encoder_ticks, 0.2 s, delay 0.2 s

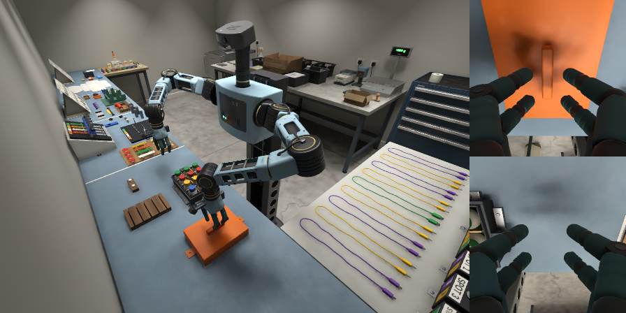R joints 112 70 -121 125 -90 78 -37, 386 -266 148, 0 0 -100, 1 -100 0, 41, tips 19 -29 131, 19 29 131, -19 28 131, -19 -28 131. L joints 103 64 -120 117 -93 71 -38, 413 261 98, 0 0 -100, 0 -100 0, 32, tips 19 24 131, 19 -24 131, -19 -24 131, -19 24 131. Torso joints 715. Base. Camera 667 739 768, -49 -65 -57, -79 62 -3
3324,2850,674,3476,1026,2934,1623,41,19,-29,131,19,29,131,-19,28,131,-19,-28,131,3216,2772,682,3377,987,2852,1620,32,19,24,131,19,-24,131,-19,-24,131,-19,24,131,715,0,0,2048

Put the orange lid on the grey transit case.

3324,2850,674,3476,1026,2934,1623,41,19,-29,131,19,28,131,-19,28,131,-19,-28,131,3168,2746,667,3349,949,2807,1632,21,19,18,131,19,-18,131,-19,-17,131,-19,16,131,716,0,0,2048
